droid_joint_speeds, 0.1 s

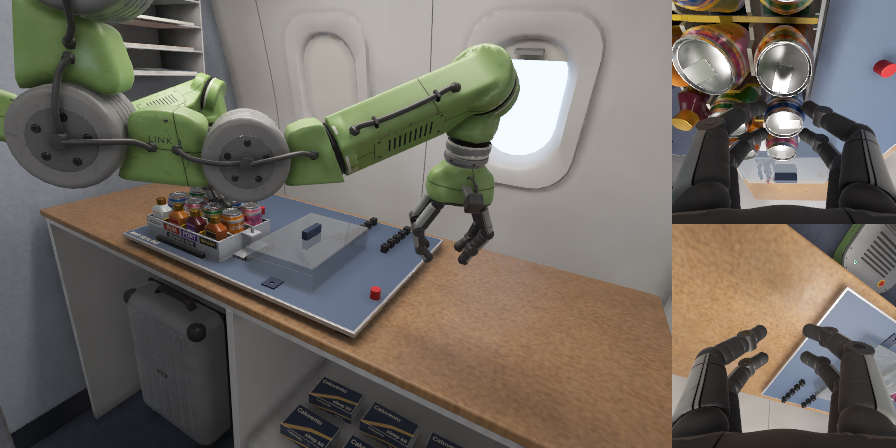R joints 45 -10 81 43 131 145 -40, 422 -487 172, 13 7 -99, -51 86 0, 39, tips 18 -26 147, 18 29 146, -18 28 146, -18 -28 147. L joints -10 -16 72 51 146 133 -35, 491 63 111, 0 -25 -97, 100 1 0, 38, tips 19 27 146, 18 -27 146, -18 -26 146, -18 27 146. Torso joints 754. Base. Camera -151 -629 435, 79 48 -38, 54 -84 5

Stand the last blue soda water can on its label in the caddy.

[-0.56, -0.44, 0.08, 0.50, -0.26, 0.13, 0.76, 0.73, 0.000, 0.000, 0.000, 0.000, -0.010, 0.000, 0.000, -0.011, 0.000, 0.000, 0.000, 0.000, -0.02, -0.03, 0.14, -0.01, -0.11, 0.16, -0.07, 0.66, 0.000, 0.021, 0.000, 0.000, -0.020, 0.000, 0.000, -0.031, 0.000, 0.000, 0.026, 0.000, 0.000, 0.000, 0.000, 0.00]
